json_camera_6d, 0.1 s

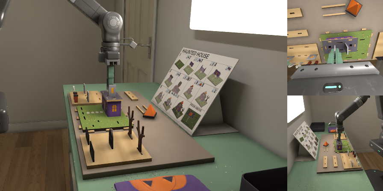R -130 -55 1041, -4 96 27, 31 26 -91, 3. Base. Camera 366, 4 -96 -26
{"arm": {"position": [-0.130, -0.055, 1.041], "rotation": [0.950, -0.045, 0.308, 0.309, 0.264, -0.914], "gripper": 0.003}, "base": [0.000, 0.000, 0.000]}

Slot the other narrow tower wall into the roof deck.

{"arm": {"position": [-0.130, -0.052, 1.041], "rotation": [0.951, -0.044, 0.306, 0.307, 0.264, -0.914], "gripper": 0.000}, "base": [0.000, 0.000, 0.000]}
